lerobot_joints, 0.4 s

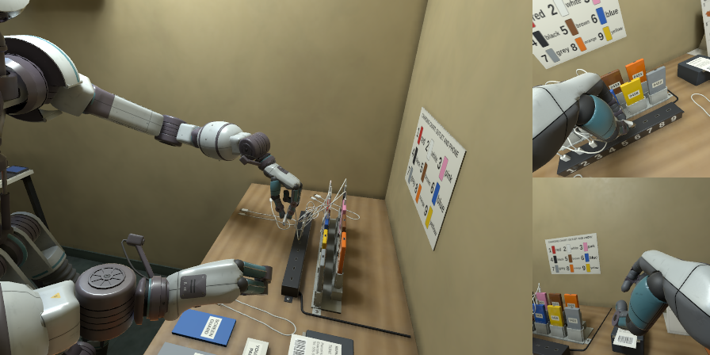R joints 7 77 -18 123 -23 -26 133, 637 -358 281, 61 49 -62, 79 -36 50, 10, tips 24 37 134, 26 79 135, 9 54 93. L joints 62 37 -57 94 54 -50 27, 772 57 167, 1 -29 -96, -91 40 -13, 0, tips 22 -46 153, 24 -69 155, 9 -56 78. Torso joints 542. Base. Camera 611 -797 718, 9 89 -44, 100 -10 2
{"right_j1.pos": 7.4, "right_j2.pos": 77.0, "right_j3.pos": -18.0, "right_j4.pos": 123.0, "right_j5.pos": -23.0, "right_j6.pos": -25.9, "right_j7.pos": 132.7, "right_grip.pos": 8, "right_thumb_x.pos": 24.3, "right_thumb_y.pos": 37.0, "right_thumb_z.pos": 133.6, "right_index_x.pos": 26.0, "right_index_y.pos": 79.4, "right_index_z.pos": 135.0, "right_middle_x.pos": 8.8, "right_middle_y.pos": 54.3, "right_middle_z.pos": 92.8, "left_j1.pos": 61.8, "left_j2.pos": 37.1, "left_j3.pos": -56.6, "left_j4.pos": 93.6, "left_j5.pos": 54.3, "left_j6.pos": -50.2, "left_j7.pos": 26.6, "left_grip.pos": 0, "left_thumb_x.pos": 22.1, "left_thumb_y.pos": -46.3, "left_thumb_z.pos": 153.2, "left_index_x.pos": 24.4, "left_index_y.pos": -69.1, "left_index_z.pos": 155.2, "left_middle_x.pos": 8.8, "left_middle_y.pos": -55.9, "left_middle_z.pos": 78.2, "t1.pos": 541.6, "forward.pos": 0.0, "left.pos": 0.0, "turn_left.pos": 0.0}

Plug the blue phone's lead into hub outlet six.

{"right_j1.pos": 7.4, "right_j2.pos": 77.1, "right_j3.pos": -17.9, "right_j4.pos": 123.0, "right_j5.pos": -23.0, "right_j6.pos": -25.8, "right_j7.pos": 132.7, "right_grip.pos": 8, "right_thumb_x.pos": 24.2, "right_thumb_y.pos": 36.9, "right_thumb_z.pos": 133.6, "right_index_x.pos": 26.0, "right_index_y.pos": 79.4, "right_index_z.pos": 135.0, "right_middle_x.pos": 8.8, "right_middle_y.pos": 54.2, "right_middle_z.pos": 92.3, "left_j1.pos": 65.9, "left_j2.pos": 29.4, "left_j3.pos": -65.5, "left_j4.pos": 95.2, "left_j5.pos": 23.9, "left_j6.pos": -70.1, "left_j7.pos": 37.7, "left_grip.pos": 0, "left_thumb_x.pos": 23.2, "left_thumb_y.pos": -60.1, "left_thumb_z.pos": 148.9, "left_index_x.pos": 26.7, "left_index_y.pos": -54.5, "left_index_z.pos": 150.1, "left_middle_x.pos": 8.8, "left_middle_y.pos": -55.9, "left_middle_z.pos": 78.1, "t1.pos": 541.7, "forward.pos": 0.1, "left.pos": -0.1, "turn_left.pos": 0.0}
